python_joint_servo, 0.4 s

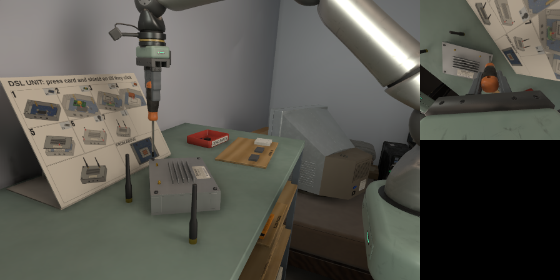R joints 7 41 21 64 -14 78 -45, 668 46 225, -1 0 -100, 84 -54 0, 31. Torso joints 475. Base. Camera 228 651 322, 39 -88 -28, -91 -42 4
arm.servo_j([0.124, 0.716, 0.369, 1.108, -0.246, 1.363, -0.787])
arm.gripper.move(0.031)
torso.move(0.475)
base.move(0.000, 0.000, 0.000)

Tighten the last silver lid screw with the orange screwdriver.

arm.servo_j([0.214, 0.750, 0.553, 1.103, -0.379, 1.385, -1.681])
arm.gripper.move(0.022)
